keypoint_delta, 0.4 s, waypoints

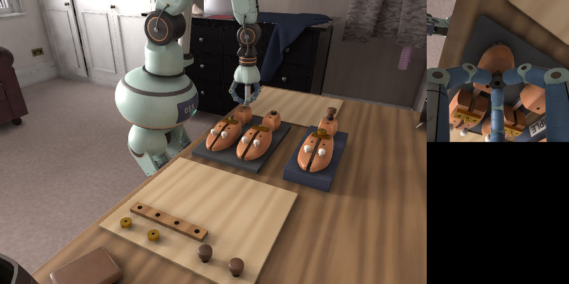R 119 451 1081, 0 100 0, 88 0 -48, 17, tips 0 -18 132, 14 8 132, -14 8 132. Base. Camera 538, 0 49 87, 100 0 0

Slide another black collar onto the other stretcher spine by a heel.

R500514499512500495487500509t500502499i496498498m503498498 B499500500
